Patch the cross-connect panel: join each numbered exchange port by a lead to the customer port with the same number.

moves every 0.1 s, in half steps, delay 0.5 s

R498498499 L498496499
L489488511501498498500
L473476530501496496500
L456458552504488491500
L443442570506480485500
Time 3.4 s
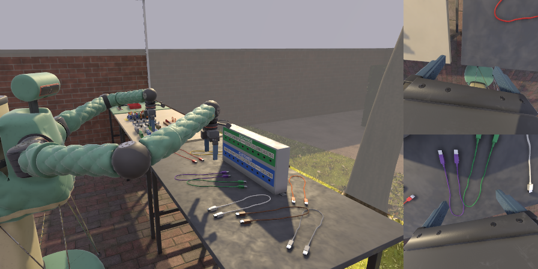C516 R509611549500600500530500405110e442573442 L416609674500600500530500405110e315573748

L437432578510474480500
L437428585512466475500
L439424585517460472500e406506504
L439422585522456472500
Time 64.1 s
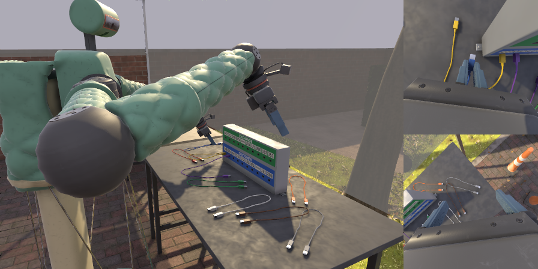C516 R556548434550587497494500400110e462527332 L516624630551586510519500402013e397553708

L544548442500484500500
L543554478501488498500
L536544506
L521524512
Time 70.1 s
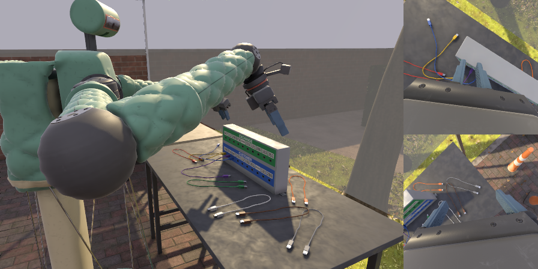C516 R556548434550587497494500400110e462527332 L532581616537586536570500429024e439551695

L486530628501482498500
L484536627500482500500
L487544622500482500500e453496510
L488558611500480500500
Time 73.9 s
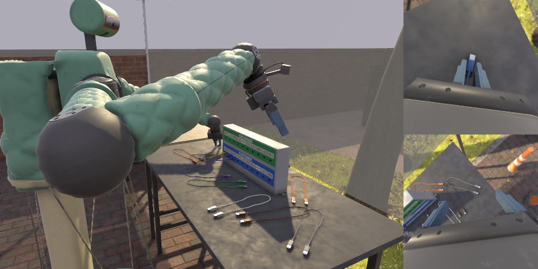C516 R556548434550587497494500400110e461527332 L526644689515586549596500471013e403564704

L498446478500510500500
L496426451500522500500e497472507
L493420424500532500500
L493418407500538500500
L492422396499540502500
L489432392499536502500
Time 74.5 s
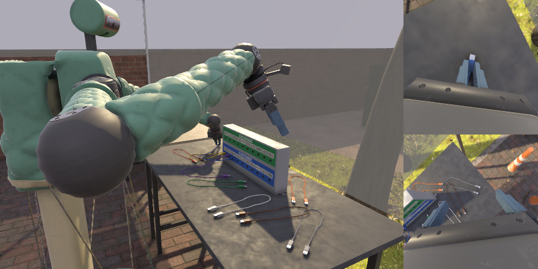C516 R556548434550587497494500400110e461527332 L526641688516586549595500469013e403563704

L487438385500534500500
L486442383500532500500
L482446381500532500500
L481450379498530499500e547496490
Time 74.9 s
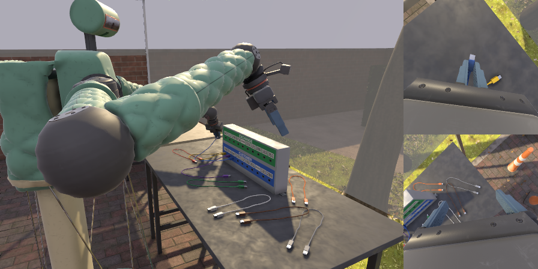C516 R556548434550587497494500400110e461527332 L525625671527586544585500448013e400557706

L481452383498528499500
L483454379499530502500
L487462381499530502500
L499490399500526500500
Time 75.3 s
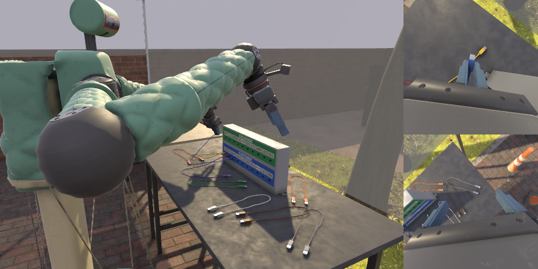C516 R556548434550587497494500400110e462527332 L522610644538586535567500426013e405555706

L513520428498520499500
L524534473498510499500
L529536503500504500500
L517522511
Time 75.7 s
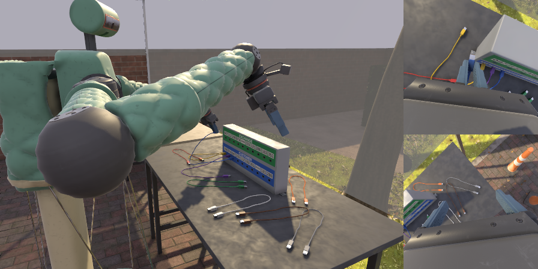C516 R556548434550587497494500400110e462527332 L519601618544586526550500413013e417555703

L506506507
hold
hold
hold
